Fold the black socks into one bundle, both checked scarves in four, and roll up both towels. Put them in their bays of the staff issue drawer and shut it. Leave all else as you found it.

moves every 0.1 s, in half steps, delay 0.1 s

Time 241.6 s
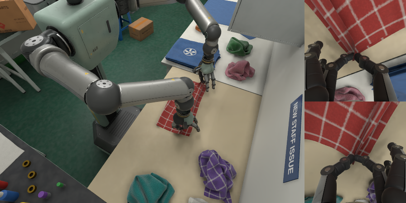C553 R533690348506600501599494512000t500490644i523578645m500503644r477578645e464589322 L572689427503600494455506589000t500506642i523422645m500494645r477422645e537589492

R501512497500500500500 L504512498
hold
L496498500
hold
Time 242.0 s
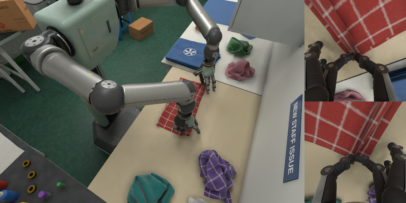C553 R534693347505600501599495512000t500490644i523578645m500503644r477578645e466591323 L574693427502600495455505589000t500506642i523422645m500494645r477422645e537591489

hold
hold
R497504499 L496504500
R495510498 L493508504
R493510499e505502504 L493508504
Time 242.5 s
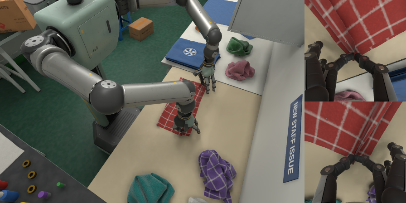C553 R534693347505600501599495512000t500490644i523578645m500503644r477578645e466592323 L573693427503600495455506589000t500506642i523422645m500494645r477422645e537592489

R495506498t500520489m500473483 L495506503
Rt500512493i500506497m500483489r500506497 Lt500490495i500494497m500520488r500494497
Rt500497499i500513493m500503499r500514492 Lt500506500i500484491m500500497r500486492
Rt500487501i500518489m500518503r500519489 Lt500517502i500483490m500485501r500477485
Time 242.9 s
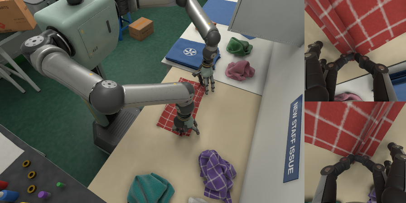C553 R534695347505600501599495512000t500490644i523579644m500503644r477579645e466592323 L572695427503600495455505589000t500506642i523421645m500494645r477421645e537593490

Rt500485502i500515490m500521504r500515490 Lt500520503i500487491m500482502
Ri500510493m500517503r500511492 Lt500517502i500489491m500483502
Rt500493501i500506496r500508494 Lt500508501i500492494m500492501r500495496
Ri500504497m500502500 Li500494495m500498500
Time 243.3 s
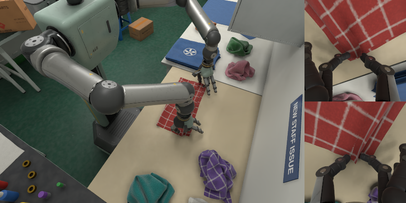C553 R534695347505600501599495512025t500478645i523597633m500521647r477597633e466592323 L573695427503600495455505589026t500522645i523404634m500479647r477400631e537593490

Ri500504497 Li500497498
L499498498t500499500m500501500
R500498500
L498498496
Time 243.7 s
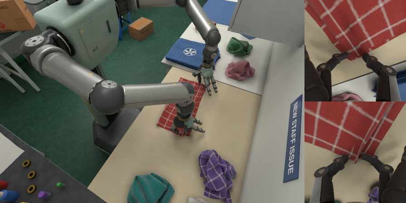C553 R534695347505600501599495512030t500475645i523602629m500523647r477603629e466592323 L573695427503600495455506589031t500525645i523397629m500477647r477397629e537593490

R500498500
R502498499
L499498498
R501498497
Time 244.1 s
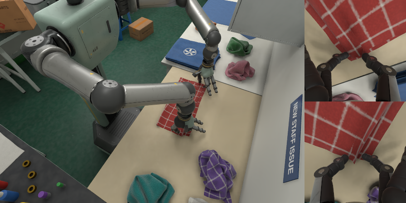C553 R535695347505600501599495512030t500475645i523603629m500523647r477603629e466592324 L573695427503600495455505589030t500525645i523397629m500477646r477397629e537593489

R503500496 L500498496
R505500497 L502498495
R507498496 L504498495
R511498492 L506498495
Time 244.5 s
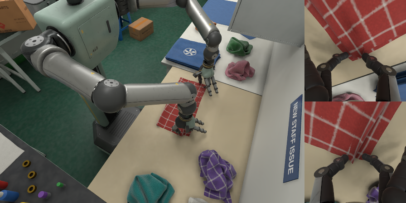C553 R536695347505600501599495512030t500475645i523603629m500523647r477603629e467592325 L574695426502600495455505589030t500525645i523397629m500477646r477397629e537593488

R518498491 L510498493
R521498489 L513498491
R525498487 L515498490
R525500487 L517498489
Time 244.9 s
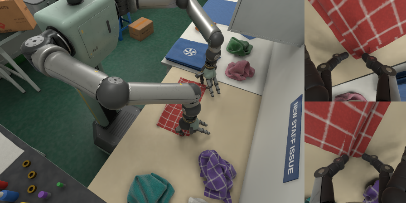C553 R541695344505600501599495512030t500475645i523603629m500523647r477603629e469593328 L577695424503600495455505589030t500525645i523397629m500477646r477397629e537593486

R526500484 L517498489
R524500485500500500500 L516498487
R522500486 L517498489
R520500487 L515498490
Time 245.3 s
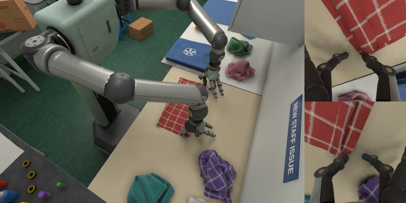C553 R547695341505600501599495512030t500475645i523603629m500523647r477603629e473595334 L581695422502600495455505589030t500525645i523397629m500477646r477397629e538594481

R518498491 L513498491
R512498493500500500500 L511498492e500500470
R506498495 L510496493e499500473
R502496495499500498500 L508494494e499498476
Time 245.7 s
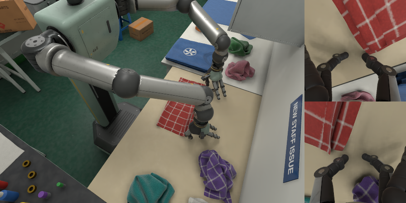C553 R552695339505600501599495512030t500475645i523603629m500523647r477603629e476598342 L584696420502600495455505589030t500525645i523397629m500477646r477397629e538594476

R498492496499500494500 L504492495e502500478
R496488497501500493500 L504486495
R496482497501500493500 L504480495
R497476499501500493500 L504476495
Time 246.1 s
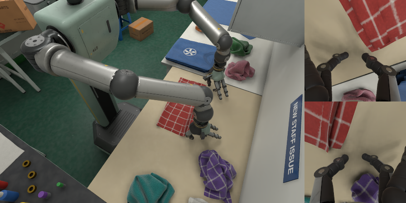C553 R552694339509600501599491512030t500475645i523603629m500523647r477603629e475597340 L586694419503600495455505589030t500525645i523397629m500477646r477397629e537593473

R497472499501500493500 L504474498
R497470499501500493500 L503470496
R497468499501500493500 L501468497
R497466499501500493500 L501466497
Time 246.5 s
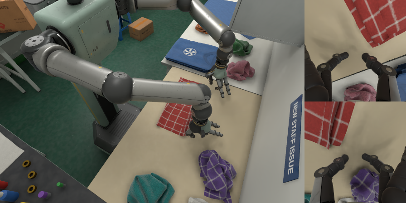C553 R553688339514599501598486512030t500475645i523603629m500523647r477603629e472592333 L588688418503600495455506589030t500525645i523397629m500477646r477397629e537590473

R496470500502500495500 L499470498
R497480499 L497480499
R497492499 L498492501
hold
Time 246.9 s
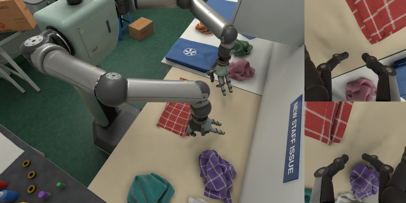C553 R553683338517599502598483512030t500475645i523603629m500523647r477603629e469589328 L588683418503600495455506589030t500525645i523397629m500477646r477397629e537588473

hold
hold
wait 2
R496500500
hold
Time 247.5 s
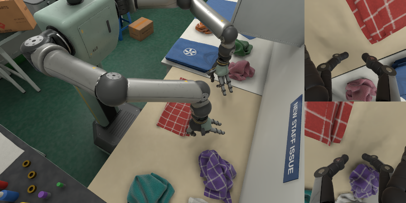C553 R553683339517599502598483512030t500475645i523603629m500523647r477603629e469589328 L588683418503600495455505589030t500525645i523397629m500477646r477397629e537588473

hold
hold
R490500507500504500500t500504500m500497500 L487500500501494502500t500504500m500496500
R485502515500510500500t500505500m500495500 L478502500501488502500t500507500m500493500
R483504516501512502500t500505500m500495500 L474504502500486500500t500510500m500490500
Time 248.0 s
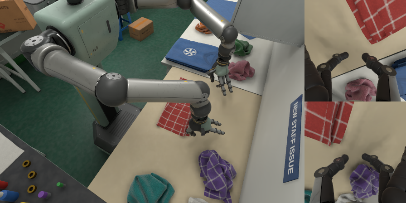C553 R552684339517599502598483511029t500476645i523603629m500523647r477603629e469589328 L588684418502600495454505588031t500525645i523397629m500477647r477397629e537588473

R482502516500510504500t500505500m500495500 L474504502500486500500t500512500m500489500
R484502517499510503500t500505500m500495500 L474504502503486501500t500512500m500488500
R485504519501510502500t500504499i500499501m500495499 L474504502503486501500t500513500m500488500
R483504516502510504500t500510496i500495504m500485494r500497503 L476504501500486500500t500513500m500488500
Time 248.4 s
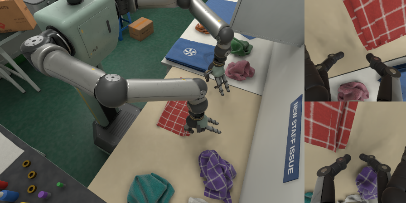C553 R549685343515599500599485503017t500481645i523603629m500517647r477603629e469590328 L583685418502600496444504583054t500536645i523397629m500464647r477397629e538589476

R482504516502510504500t500501500i500501500m500499500r500499500e504502507 L476504501500486500500t500513500m500488500
R482504518499510503500t500505499i500499501m500494498r500499501e505502509 L474504502501486502500t500513500m500488500
R483504516499510503500t500497502i500503498m500506503r500502498e505504509 L474502502501486502500t500511500m500490500
R484504517501510502500t500498501 L476502501500486500500
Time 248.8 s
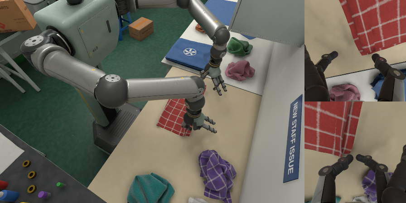C553 R546686346512599500599488495006t500486644i523601630m500510645r477601630e469590328 L578686419502600497436503577083t500551645i523397629m500450647r477397629e538590479

R484504517501510502500e505506504 L476504501500486500500e500496500
R482506516500510504500r500502498 L474506502501486502500e502492499
R484504517500510504500 L475502500501486502500e501494497
R484504517501510502500 L476502501502486499500
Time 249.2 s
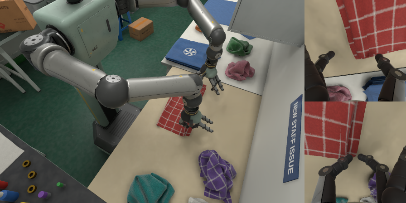C553 R543688350510599499599490487011t500485645i523602630m500513646r477600631e469591328 L573688419501600497428503569095t500557645i523397629m500444647r477397629e538589481

R484502517501510502500 L474502502502486499500
R483502516501510502500 L474504502501486502500
R484504517501510502500 L474504502501486502500
R484504517500512504500 L476504501500486500500
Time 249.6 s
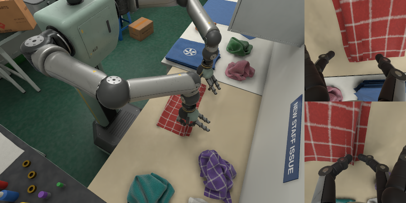C553 R540689354508600499598492480011t500485645i523602630m500514646r477601631e469592328 L568689419501600499421502561096t500558645i523397629m500444647r477397629e538589483

R482504518500510504500 L476504501500486500500
R482504518501510502500 L476504501501486502500
R483504516501510502500 L475502500501486502500
R485504515499510503500 L475504500503486501500
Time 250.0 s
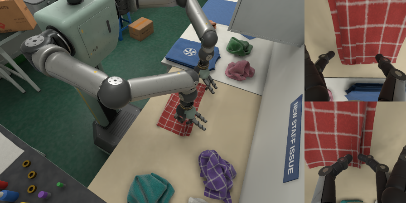C553 R537690358506600499596494472011t500485645i523602630m500514646r477601631e469594329 L563690420500600499415501552096t500558645i523397629m500444647r477397629e537591484

R485504515499510503500 L476504501502486499500
R489502510501506502500 L485502501500492500500
hold
hold
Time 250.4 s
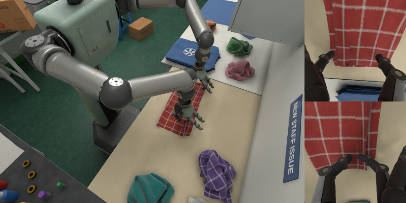C553 R534691361503600498594496466011t500485645i523602630m500514646r477601631e470595330 L559691420500600500410500544096t500558645i523397629m500444647r477397629e537592485

hold
hold
L499506498
L501514497
L502518499
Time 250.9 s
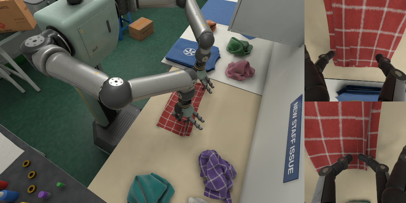C553 R534691361503600498594496466011t500485645i523602630m500514646r477601631e470595330 L559692420500600500410500544096t500558645i523397629m500444647r477397629e537592485

L502518499
L503518496
L503516496
L499510498
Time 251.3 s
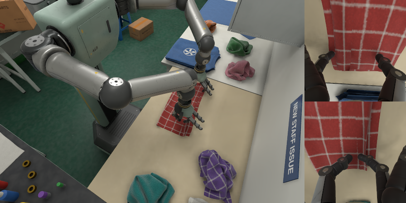C553 R534691361503600498594496466011t500485645i523602630m500514646r477601631e470595330 L560696419500600500410500544096t500558645i523397629m500444647r477397629e537595483

hold
L496502500500500500500
hold
Lt500501500m500498500
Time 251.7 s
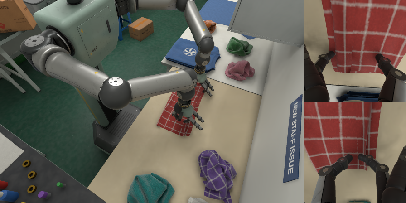C553 R534691361503600498594496466011t500485645i523602630m500514646r477601631e470595330 L560697419501600499410501544096t500558645i523397629m500444647r477397629e537595483

Lt500503500m500497500
L494502501t500502499
L493502504t500505499m500495500
L493502504t500503499m500497500
L493500504t500507500m500494500
L492500502t500503500m500496500
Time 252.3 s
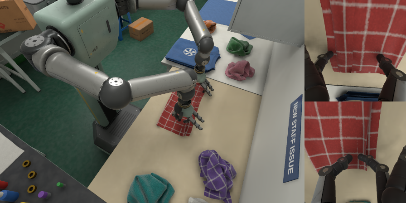C553 R534691361503600499594496466011t500485645i523602630m500514646r477601631e470595330 L560697419501600499410501544102t500561645i523397629m500441647r477397629e537596484

L492500502t500506500m500494500
L493500504t500503500
L493500504t500506499m500493499
L495500503t500504499m500496499
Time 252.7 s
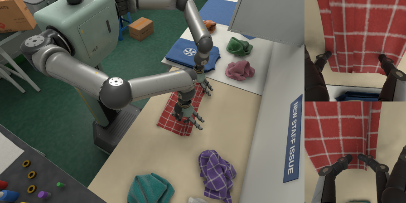C553 R534691361503600499594496466011t500485645i523602630m500514646r477601631e470595330 L559697420501600499410501544112t500566645i523397629m500436647r477397629e537596485

L495500503t500506499m500493499
L493500504m500496499
Lt500507499m500493499
L494498501t500503500m500497500
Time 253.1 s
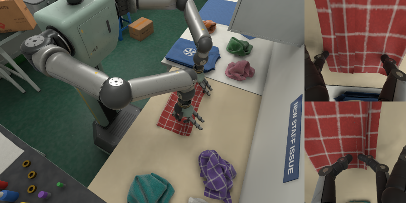C553 R534691361503600499594496466011t500485645i523602630m500514646r477601631e470595330 L558697421500600499410501544123t500571644i523397629m500431646r477397629e537596485

L492498502t500503501m500494500
Lt500500501
Lt500499501m500498500
Lt500498501m500501500
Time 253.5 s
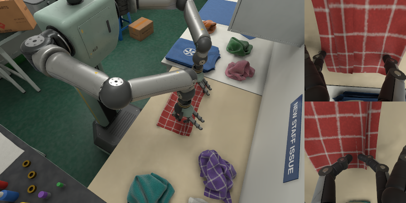C553 R534691361503600498594496466011t500485645i523602630m500514646r477601631e470595330 L557697421500600500410501544126t500575644i523397629m500424646r477397629e537596486

hold
Lt500498501m500503501
Lm500503501
Lt500498501m500503501
L497498499m500504501
L496488500t500498501
L497476499m500503501e501486497
L498474501t500499500m500501500e503484496
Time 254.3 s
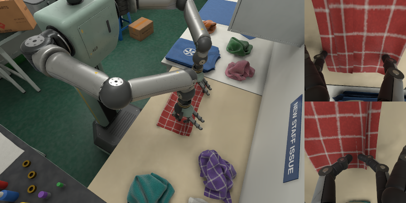C553 R534691361503600499594496466011t500485645i523602630m500514646r477601631e470595330 L557697421500600500410500544126t500573645i523397629m500428647r477397629e537595486

L497478499t500499500m500502500
Lt500496500m500505500
Lt500493500m500508500
L498498501t500490500m500509500
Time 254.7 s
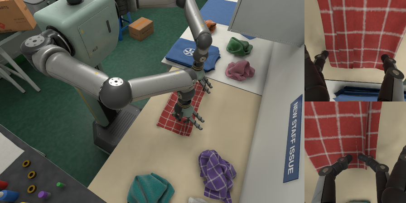C553 R534691361503600499594496466011t500485645i523602630m500514646r477601631e470595330 L557693421500600500410501544122t500571645i523397629m500431647r477397629e537593487

L498498501499500498500t500490499m500510499
Lt500492499m500510499
Lt500494500m500511500
Lt500494500m500511500
